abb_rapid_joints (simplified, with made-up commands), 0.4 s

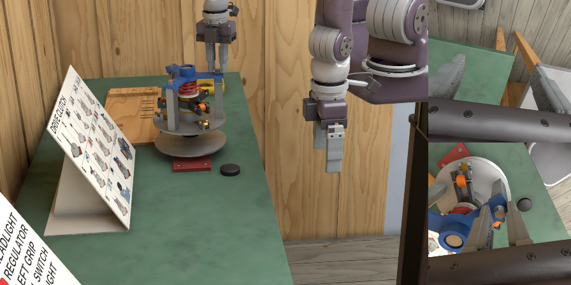R joints 10 16 37 103 1 24 -75, 387 -247 243, -1 1 -100, -90 44 1, 23. L joints 40 11 27 135 -1 6 -39, 230 330 250, 0 0 -100, 0 100 0, 94. Torso joints 837. Base. Camera 539 1545 856, -7 -90 -42, -100 9 -3
T_ROB_R: MoveAbsJ [10.4,16.2,36.6,103.4,0.7,24.2,-74.6], v10, fine, tool0;
T_ROB_R: g_MoveTo 22.8;
T_ROB_L: MoveAbsJ [39.7,11.0,27.2,135.5,-0.7,6.3,-39.0], v10, fine, tool0;
T_ROB_L: g_MoveTo 94.0;
Set_torso [836.8];
Set_base [0.0,0.0,0.0];

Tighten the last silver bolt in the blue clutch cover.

T_ROB_R: MoveAbsJ [10.1,15.8,36.9,103.4,0.1,24.1,-127.1], v10, fine, tool0;
Set_base [-0.1,0.1,0.0];
